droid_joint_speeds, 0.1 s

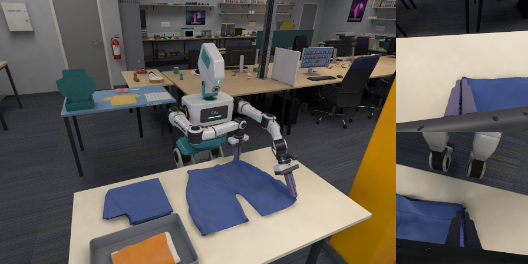R joints 90 3 -89 100 -90 91 -85, 342 66 790, 0 1 -100, -5 100 1, 7. L joints 87 9 -84 42 -117 66 -138, 760 135 814, 54 5 -84, 9 -100 0, 3. Torso joints 216. Base. Camera 1375 -700 1635, -80 38 -46, 42 91 1

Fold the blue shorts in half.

[0.08, 0.23, 0.16, 0.23, 0.11, 0.07, 0.00, 0.97, 0.15, 0.02, -0.01, 0.31, -0.07, 0.11, 0.25, 1.00, 0.000, 0.000, 0.000, 0.00]
